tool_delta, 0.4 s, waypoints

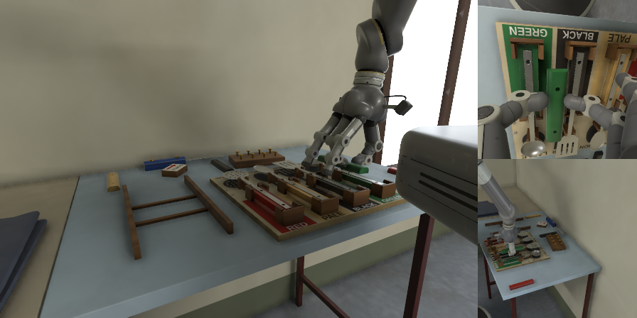R 249 177 592, -17 98 -8, -88 -19 -43, 20, tips 0 -24 158, 30 94 176, 0 19 161, -30 97 176. Camera 248, -1 26 97, 100 2 0

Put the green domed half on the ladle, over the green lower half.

R530460505501501500486t500507497i500500500m500488495r500500500
